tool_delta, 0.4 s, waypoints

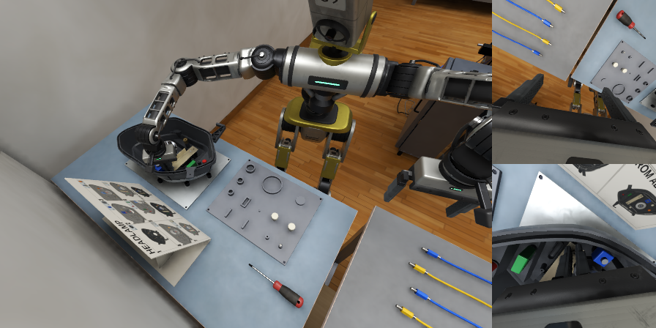R -358 744 500, 0 100 1, -98 0 -19, 8. L 340 470 206, 0 100 0, -95 0 32, 110. Base. Camera 836, -5 82 57, 100 7 0

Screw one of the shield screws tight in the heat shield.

R498503500500499610492 L500500500
